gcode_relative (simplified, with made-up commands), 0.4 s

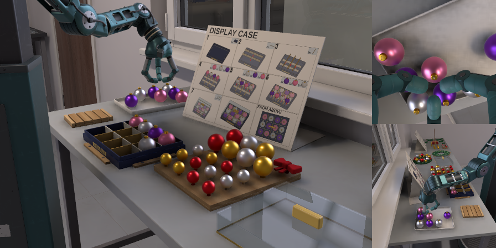R 446 -371 76, 0 0 -100, 42 91 0, 18, tips 0 -17 136, 15 9 136, -15 9 136. Base. Camera -1078 -404 449, 94 -3 -33, -4 -100 -3

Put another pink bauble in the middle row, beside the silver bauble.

G91 G1 X-1.0 Y-0.5 Z-17.4 A0.0 B0.0 C0.0 S18.0
